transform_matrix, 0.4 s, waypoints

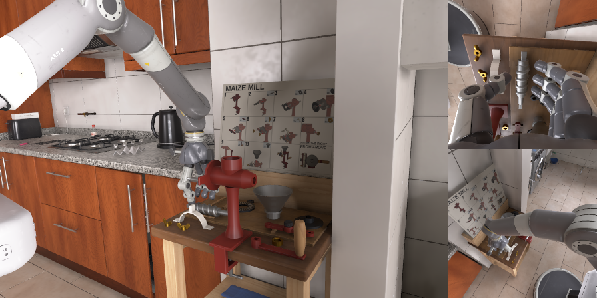R 675 86 70, 0 0 -100, 99 15 0, 43, tips 0 -35 175, 30 32 178, 0 32 178, -30 32 178. Base. Camera 10 -628 389, 73 66 -18, 66 -75 -4
matrix: -0.146 0.989 0.000 0.675 0.989 0.146 -0.002 0.086 -0.002 0.000 -1.000 0.070; gripper: 0.043; thumb: 0.000 -0.035 0.175; index: 0.030 0.032 0.178; middle: 0.000 0.032 0.178; ring: -0.030 0.032 0.178
base: 0.000 0.000 0.000

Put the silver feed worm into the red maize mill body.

matrix: -0.146 0.989 0.000 0.678 0.989 0.146 -0.001 0.084 -0.001 0.000 -1.000 0.031; gripper: 0.044; thumb: 0.000 -0.035 0.176
